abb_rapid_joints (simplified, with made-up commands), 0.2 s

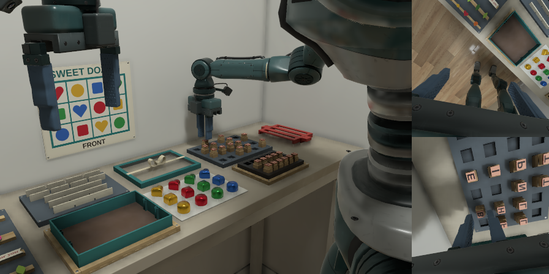R joints 23 45 -16 71 47 -89 -64, 454 -473 55, 0 0 -100, -87 49 0, 27. L joints 88 47 -83 120 -89 95 -107, 384 162 295, 0 0 -100, 0 -100 0, 110. Torso joints 508. Base. Camera 91 515 398, 32 -89 -32, -94 -34 -1
T_ROB_R: MoveAbsJ [23.2,44.7,-15.8,70.6,46.8,-88.6,-63.8], v10, fine, tool0;
T_ROB_R: g_MoveTo 26.6;
T_ROB_L: MoveAbsJ [87.6,46.9,-83.1,119.8,-88.9,95.2,-107.2], v10, fine, tool0;
T_ROB_L: g_MoveTo 110.0;
Set_torso [507.9];
Set_base [0.0,0.0,0.0];

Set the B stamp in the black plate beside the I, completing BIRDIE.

T_ROB_R: MoveAbsJ [23.1,44.0,-16.1,69.2,46.3,-87.1,-64.3], v30, fine, tool0;
Set_base [-0.1,-0.1,0.0];
